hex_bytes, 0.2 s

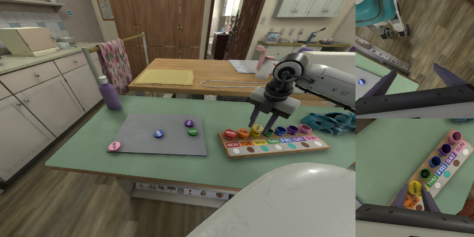R 343 355 363, 15 98 11, 61 0 -79, 44. L -392 181 39, 0 100 0, -85 0 -52, 128. Head -32 40. Camera 1364, 0 64 77, 100 0 0

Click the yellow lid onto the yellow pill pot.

7FF80C80D800800800B7B800800800800800800000800800
